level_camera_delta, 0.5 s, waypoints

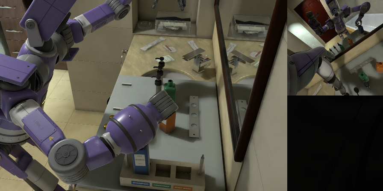R -18 726 704, 4 100 -7, -61 8 78, 15, tips 15 28 124, 24 58 126, 6 59 125, -10 43 56. L 99 435 1184, 0 100 0, -99 0 15, 96, tips 15 12 123, 21 -106 124, 4 -106 125, -13 -107 122. Base. Camera 921, 0 60 80, 100 0 0

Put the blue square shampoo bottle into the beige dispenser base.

R506508492505500503485t502518494i498489496m499491496r500500500 L500500500
